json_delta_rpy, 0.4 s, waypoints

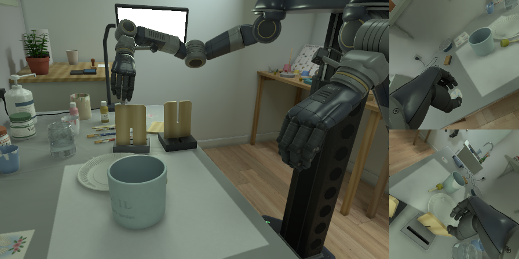R 612 -209 959, 13 3 -99, 8 100 5, 20, tips 15 29 124, 21 64 125, 4 64 125, -13 65 122, -27 67 109. L 376 363 981, 0 0 -100, -100 0 0, 29, tips 15 -25 124, 21 -69 125, 4 -69 125, -12 -70 122, -28 -72 109. Base. Camera 719 692 1196, -35 -86 -37, -93 36 5

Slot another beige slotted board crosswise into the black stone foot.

{"right": {"position": {"x": 20.8, "y": 2.0, "z": -2.3}, "rotation": {"roll": -0.6, "pitch": -0.4, "yaw": -1.9}, "thumb": {"thumb_x": 0.1, "thumb_y": -0.4, "thumb_z": 0.0}, "index": {"index_x": 0.6, "index_y": 0.1, "index_z": 0.0}, "middle": {"middle_x": 0.0, "middle_y": 0.1, "middle_z": 0.0}, "ring": {"ring_x": 0.0, "ring_y": 0.1, "ring_z": 0.0}, "little": {"little_x": 0.1, "little_y": 0.1, "little_z": 0.0}}, "left": {"position": {"x": -0.2, "y": -0.2, "z": 0.4}, "rotation": {"roll": 0.0, "pitch": -0.1, "yaw": 0.0}, "thumb": {"thumb_x": 0.1, "thumb_y": 0.1, "thumb_z": 0.0}, "index": {"index_x": 0.0, "index_y": -0.2, "index_z": 0.0}, "middle": {"middle_x": -0.1, "middle_y": -0.6, "middle_z": 0.5}, "ring": {"ring_x": 0.0, "ring_y": 0.1, "ring_z": 0.0}, "little": {"little_x": 0.1, "little_y": 0.2, "little_z": 0.0}}, "base": {"forward": -0.6, "left": 0.3, "turn_left": 0.0}}
